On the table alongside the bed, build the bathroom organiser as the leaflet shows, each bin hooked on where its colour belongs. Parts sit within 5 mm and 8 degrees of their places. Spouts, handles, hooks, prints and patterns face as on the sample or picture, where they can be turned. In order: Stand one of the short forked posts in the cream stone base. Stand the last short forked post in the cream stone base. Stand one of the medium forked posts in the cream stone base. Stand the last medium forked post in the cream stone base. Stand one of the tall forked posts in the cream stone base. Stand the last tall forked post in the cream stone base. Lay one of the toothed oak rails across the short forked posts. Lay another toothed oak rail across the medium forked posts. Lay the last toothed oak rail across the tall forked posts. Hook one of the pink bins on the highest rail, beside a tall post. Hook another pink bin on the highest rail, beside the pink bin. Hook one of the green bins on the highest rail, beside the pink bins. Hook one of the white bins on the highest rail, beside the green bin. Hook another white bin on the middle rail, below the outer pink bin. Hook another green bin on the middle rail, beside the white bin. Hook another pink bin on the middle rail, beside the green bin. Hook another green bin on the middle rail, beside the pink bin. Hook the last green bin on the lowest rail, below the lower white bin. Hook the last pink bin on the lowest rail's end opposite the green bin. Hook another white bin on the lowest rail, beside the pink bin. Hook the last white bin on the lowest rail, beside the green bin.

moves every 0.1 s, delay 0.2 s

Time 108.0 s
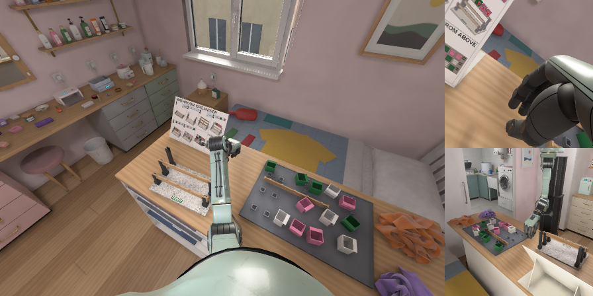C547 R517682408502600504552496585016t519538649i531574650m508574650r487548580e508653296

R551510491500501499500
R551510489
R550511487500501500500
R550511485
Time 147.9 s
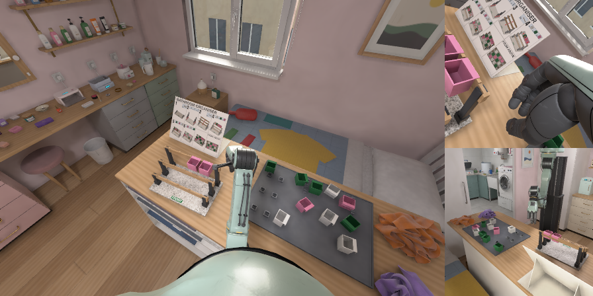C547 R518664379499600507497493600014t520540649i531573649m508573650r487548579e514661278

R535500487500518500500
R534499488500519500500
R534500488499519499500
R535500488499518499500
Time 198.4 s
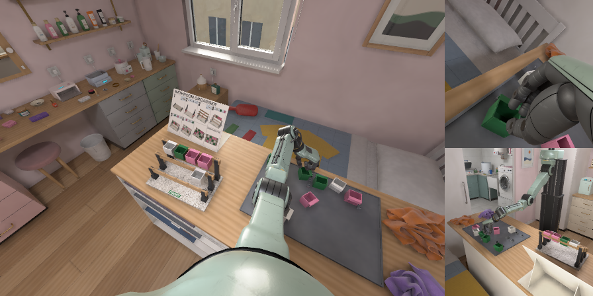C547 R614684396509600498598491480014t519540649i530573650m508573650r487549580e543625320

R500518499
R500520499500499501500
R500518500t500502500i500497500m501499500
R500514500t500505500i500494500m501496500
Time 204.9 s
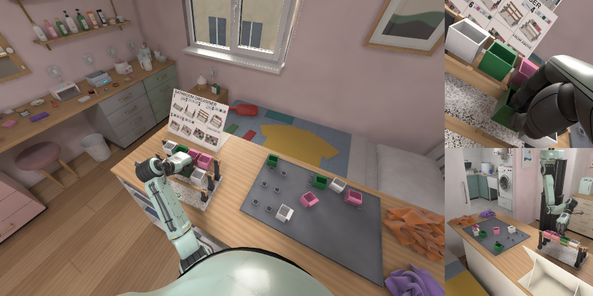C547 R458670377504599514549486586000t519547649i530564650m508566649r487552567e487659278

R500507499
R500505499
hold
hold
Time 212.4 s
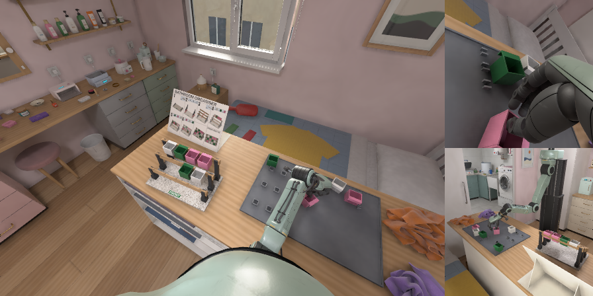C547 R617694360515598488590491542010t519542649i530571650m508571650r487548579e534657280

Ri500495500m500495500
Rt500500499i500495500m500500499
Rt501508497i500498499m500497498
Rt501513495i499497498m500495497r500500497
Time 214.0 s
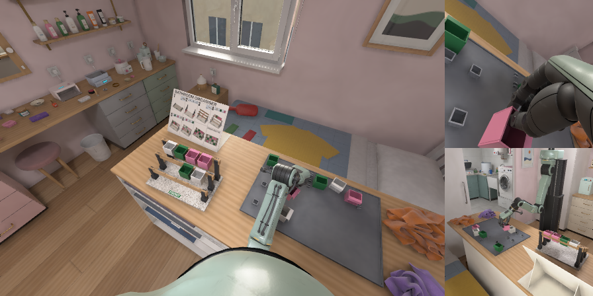C547 R586678363519598495569490572000t519549649i531566650m508566650r487550570e523662271

R449483504499482501500
R449484504500482501500
R449483504500482501500
R449482504500482501500
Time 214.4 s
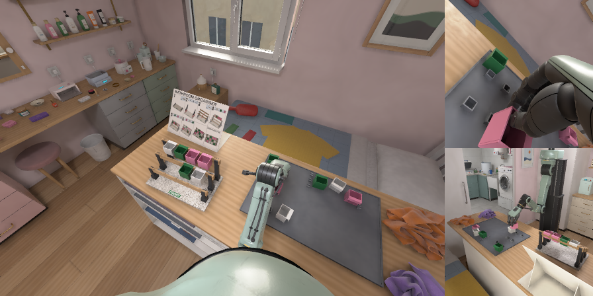C547 R564671365520598500547490588000t519549649i531566650m508566650r487552568e518664268

R450483504500482501500
R450484504500481501500
R450483505500481501500
R451483505499482501500
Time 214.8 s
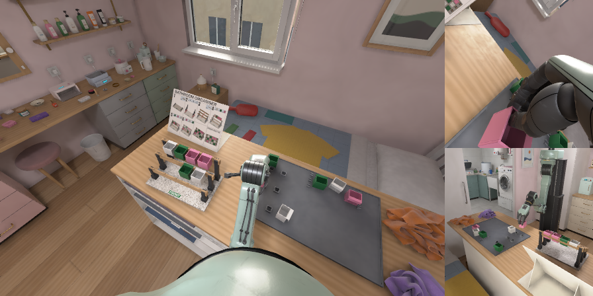C547 R541663366520598506522490597000t519549649i531566650m508566650r487552568e514664268

R451483505499482501500
R451484505500481501500
R451484505500481501500
R452485506500481501500
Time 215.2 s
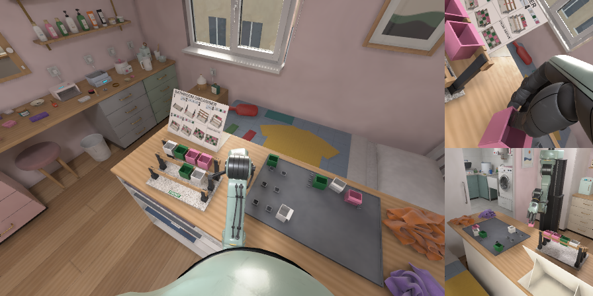C547 R520656368518598511494490599000t519549649i531566650m508566650r487552568e512663272

R452485506500481501500
R452486506499482501500
R452486507499482501500
R452487508500481501500
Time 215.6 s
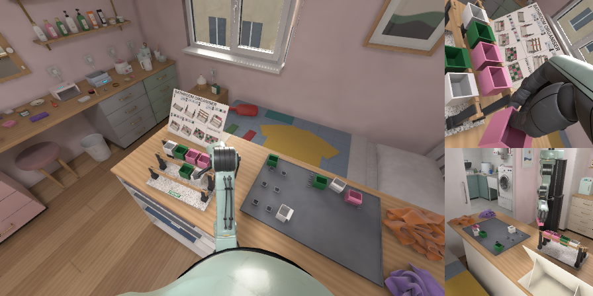C547 R498649371514598515466490594000t519549649i531566650m508566650r487552568e508661280

R452488508500481501500
R453490509500482501500
R452491510500482501500
R451494510500482501500
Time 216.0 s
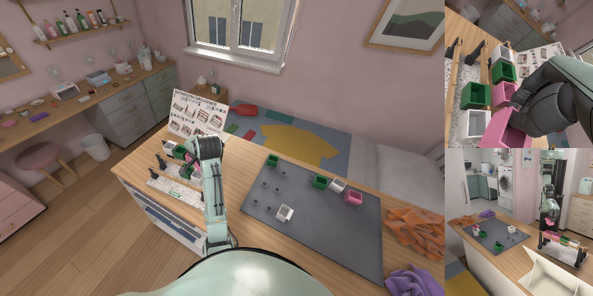C547 R477643374509598518442491581000t519549649i531566650m508566650r487552568e502656289

R451499512500482501500
R452507515500482501500
R455517517500484501500
R465530518501489501500
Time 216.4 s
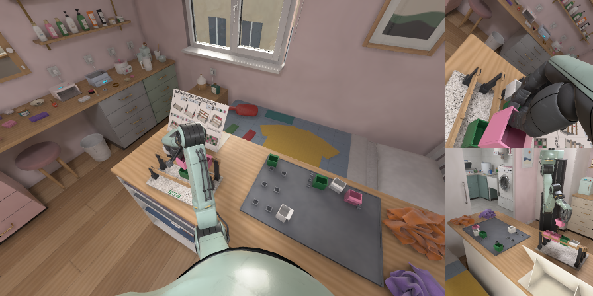C547 R456641379504598519422491562000t519549649i531566650m508566650r487552568e495651297

R474540518501493501500
R484543517
R491540514
R496529508
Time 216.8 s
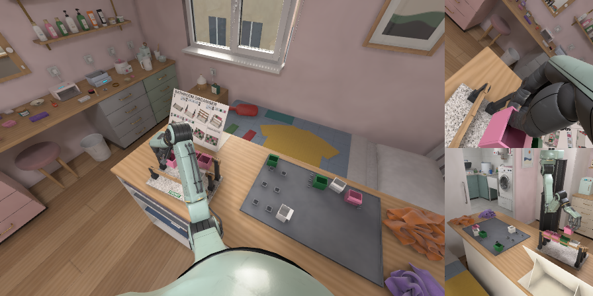C547 R440653386501598520412491547000t519549649i531566650m508566650r487552568e491649299

R499517503
R500508501
hold
hold
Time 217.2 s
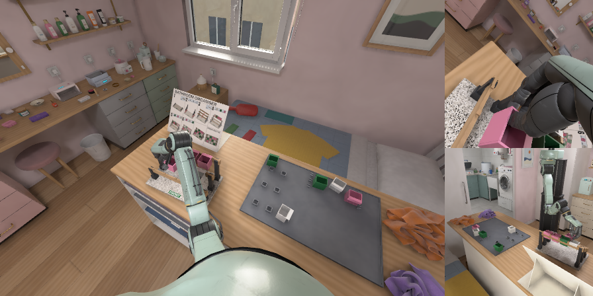C547 R437666390500598520412491547000t519549649i531566650m508566650r487552568e492651296

R501502500500498499500
R502504500499496498500
R503505501499495497500
R503505502499496497500
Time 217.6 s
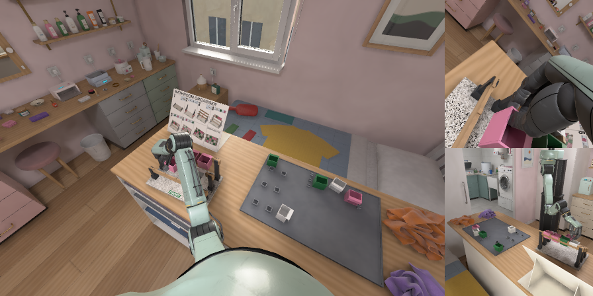C547 R437667390500598520412491546000t519549649i531566650m508566650r487552568e492651296

R502507502
R501507501
R500508500
R500508499
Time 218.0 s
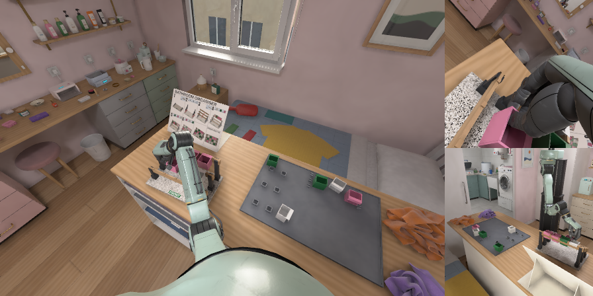C547 R438670391503598519409495541000t519549649i531566650m508566650r487552568e492650298

R499507498
R499505499
R500503499
hold
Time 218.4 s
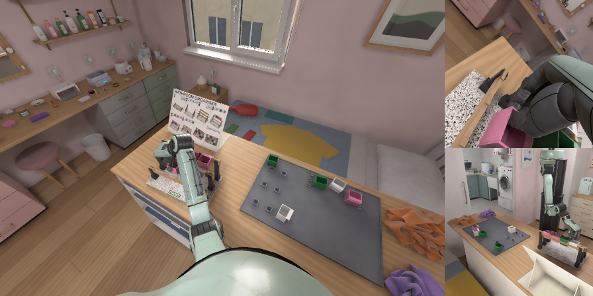C547 R438673391503598519409495541000t519549649i531566650m508566650r487552568e492651297

hold
hold
Rt501507498i499496499m500496499
Rt499500500i500499500m500499500
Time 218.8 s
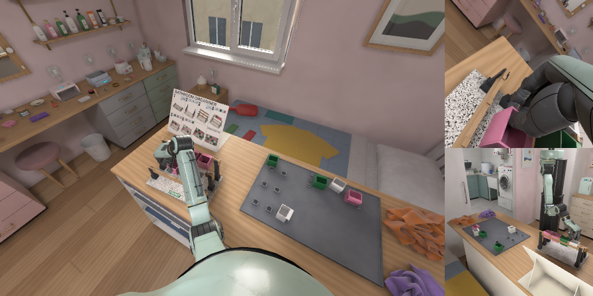C547 R438674391503598519409495541000t519549649i531566650m508566650r487552568e492651296

Rt500499500i500501500m500501500
hold
Rt500500499i500501500m500501500
R500500500t500499500i500501500m500501500
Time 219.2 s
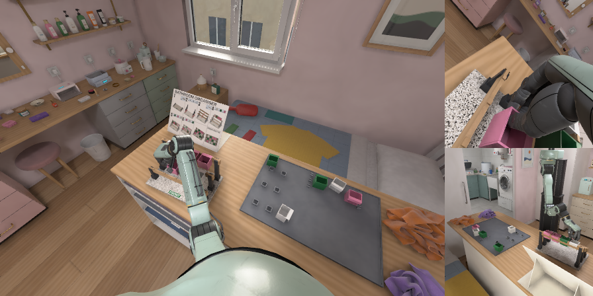C547 R438674390503598519409495541001t519547649i531567650m508567650r487552568e492651296

Rt500495500i500505500m500505500r500500501
Rt501493500i500506500m500506500r500498505
Ri500504500m500504500r500499506
Ri500501500m500501500r500499506
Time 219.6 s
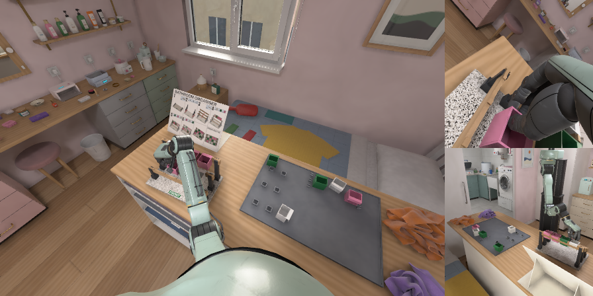C547 R438674390503598519409495541007t519544649i531570650m508570650r487552568e492651296

R500494500r500499506
R500485500r500498505
R500473500r500498504
R501461500
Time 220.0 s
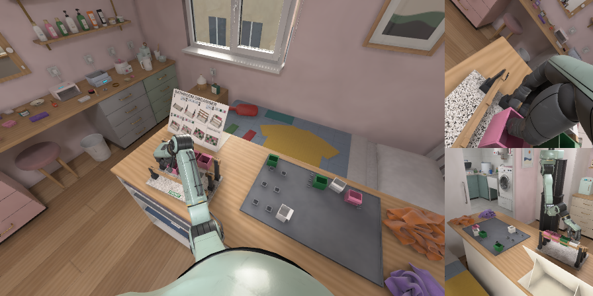C547 R438672390503598519409495541014t520540649i531573650m508573650r487550577e492651297

R506453503500502500500
R513452506499505500500
R524460509498508500500
R537474514498513501500
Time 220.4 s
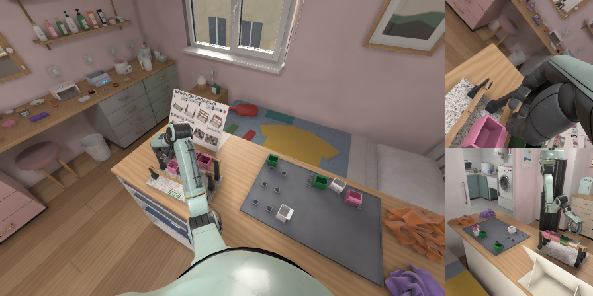C547 R440655391503598519410494543014t520540649i531573650m508573650r487548579e491647302

R546488517498516501500
R550499517499517501500
R550505516499517501500
R550509515499518501500
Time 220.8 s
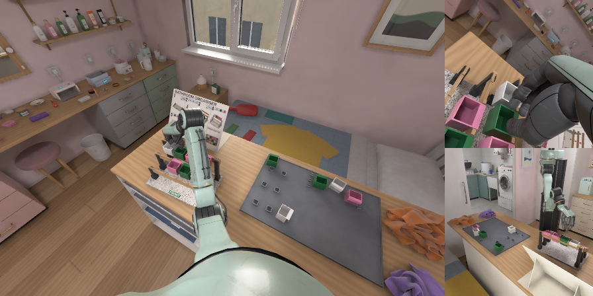C547 R457645397505599516421494561014t520540649i531573650m508573650r487548579e495643308

R550511514499517501500
R550513513499517501500
R549514512499517502500
R549514511500516501500
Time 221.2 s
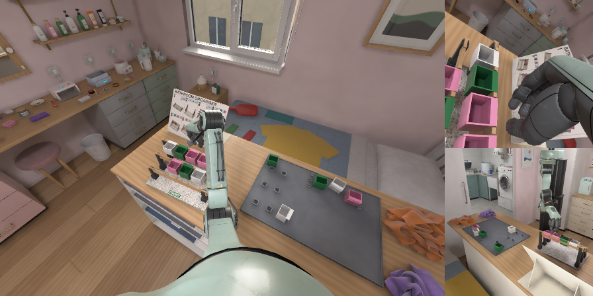C547 R479649404506599512439494579014t520540649i531573650m508573650r487548579e503645308

R550514511500516501500
R550515510500517501500
R550516508500516501500
R549516507500516501500
